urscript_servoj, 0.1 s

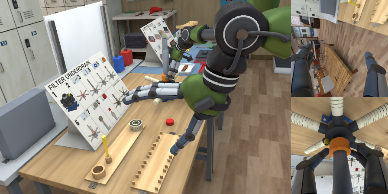R joints 47 -2 84 13 -35 -158, 445 -502 122, 43 20 -88, -40 92 1, 49, tips 0 -34 145, 12 33 147, -12 32 147. L joints 1 -40 141 0 -84 -1, 356 224 316, 83 1 -56, -56 0 -83, 126, tips 0 75 145, 12 -74 147, -12 -74 147. Torso joints 824. Base. Camera 257 630 590, 24 -86 -45, -97 -22 -10
servoj([0.8251, -0.0433, 1.4597, 0.2298, -0.6155, -2.7493]) # right
rq_move(156) # right
set_thumb([0.000, -0.034, 0.145]) # right
set_index([0.012, 0.033, 0.147]) # right
set_middle([-0.012, 0.032, 0.147]) # right
servoj([0.0170, -0.7048, 2.4537, 0.0005, -1.4690, -0.0119]) # left
rq_move(0) # left
set_thumb([0.000, 0.075, 0.145]) # left
set_index([0.012, -0.074, 0.147]) # left
set_middle([-0.012, -0.074, 0.147]) # left
set_torso([0.824])
set_base([0.000, 0.000, 0.0000])

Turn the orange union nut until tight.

servoj([0.7519, -0.0825, 1.4990, -0.1533, -0.6047, -2.2295]) # right
rq_move(192) # right
set_thumb([0.000, -0.015, 0.140]) # right
set_index([0.012, 0.018, 0.143]) # right
set_middle([-0.012, 0.018, 0.143]) # right
servoj([0.0189, -0.7050, 2.4537, 0.0013, -1.4687, -0.0137]) # left
set_base([0.000, 0.000, 0.0003])
